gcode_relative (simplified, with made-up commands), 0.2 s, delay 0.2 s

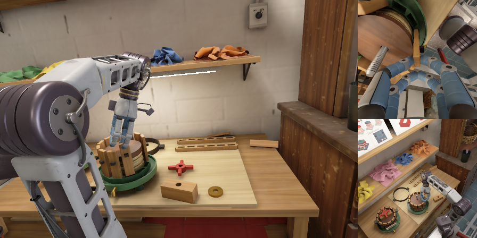R 537 53 198, -20 33 -92, -87 -49 1, 6, tips 18 -11 147, 18 11 147, -18 5 145, -18 -5 145. Base. Camera -54 -240 458, 94 14 -31, 11 -99 -11

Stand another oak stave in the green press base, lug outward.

G91 G1 X-0.1 Y0.1 Z-4.8 A0.0 B0.0 C0.0 S0.0
